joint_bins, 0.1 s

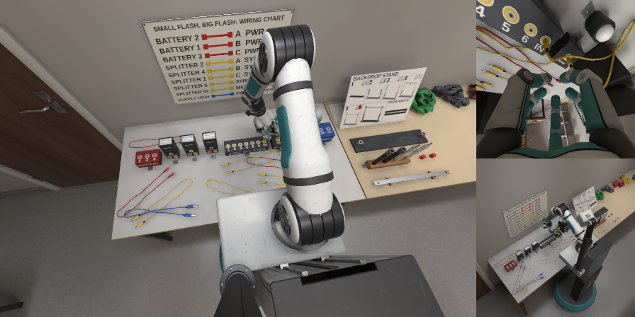R joints -2 53 100 -33 49 132, 531 -84 905, -23 -42 -88, -16 -87 46, 34, tips 0 -24 147, 24 -8 147, 15 21 147, -15 20 147, -24 -8 147. Torso joints 816. Base. Camera 5 177 1741, 44 -7 -90, -17 -99 0

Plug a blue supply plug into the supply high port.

122 126 134 132 125 110 43 128 132 127 123 129 126 125 124 126 131 124 126 133 129 126 128 128 128 128
